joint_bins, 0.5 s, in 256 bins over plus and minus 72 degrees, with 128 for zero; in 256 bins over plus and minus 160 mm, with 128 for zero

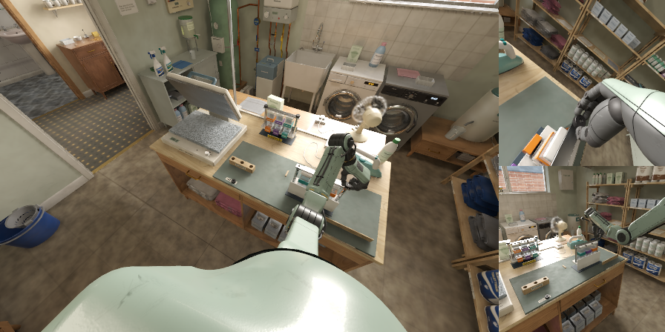R joints 0 39 72 -38 -104 73, 730 -117 252, 1 -1 -100, 9 -100 1, 19, tips 11 37 147, 32 73 149, 8 77 150, -13 52 67. Torso joints 830. Base. Camera 96 41 944, 54 33 -78, 53 -85 0

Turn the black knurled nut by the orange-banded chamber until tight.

128 128 129 128 127 127 64 127 120 129 129 134 129 128 134 129 128 127 129 128 128 128 128
